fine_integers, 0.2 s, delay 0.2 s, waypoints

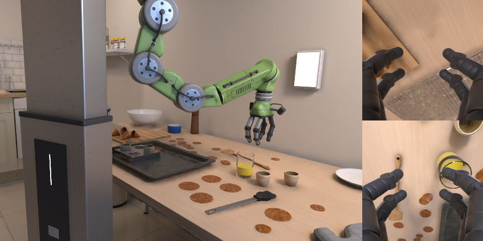R 369 -481 138, 5 3 -100, -93 36 -4, 54, tips 18 -35 147, 18 35 147, -18 34 147, -18 -34 147. L 431 403 119, 0 0 -100, -57 82 0, 56, tips 18 36 146, 18 -36 147, -18 -36 147, -18 36 147. Base. Camera -678 -685 372, 87 45 -17, 47 -88 3
36920,-48054,13793,-17408,25411,-33,5392,1827,-3498,14682,1842,3494,14683,-1842,3423,14668,-1842,-3421,14671,43073,40304,11940,9313,-29977,32,5572,1842,3591,14645,1842,-3581,14697,-1842,-3596,14677,-1842,3565,14686,0,0,0

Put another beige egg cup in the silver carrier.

26721,-52293,10793,-17386,25373,-63,5378,1828,-3517,14731,1842,3505,14696,-1842,3398,14672,-1842,-3395,14674,43089,40351,11911,9314,-29980,10,5607,1842,3593,14636,1842,-3618,14701,-1842,-3632,14681,-1842,3601,14690,-21,39,10
